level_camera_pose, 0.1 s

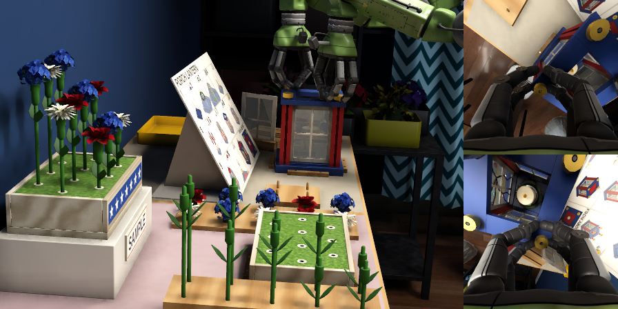R 161 339 1936, 1 100 -7, -97 -1 -26, 0, tips 18 -8 144, 18 6 142, -18 18 146, -18 -17 146. L 250 339 1810, -6 100 -4, -55 0 84, 4, tips 18 11 146, 18 -10 145, -18 -22 148, -18 17 146. Base. Camera 537, 1 26 96, 100 -3 0
R540585734501600493403499474000t500500500i500500500m500500500r500500500 L563585702494600496445500584004t500500500i500500500m500500500r500500500 B500500500

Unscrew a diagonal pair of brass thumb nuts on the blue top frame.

R541585735503600494416500446000m500486495r500511496 L564585702496600494422500563017t500507501i500492502m500507498r500499501
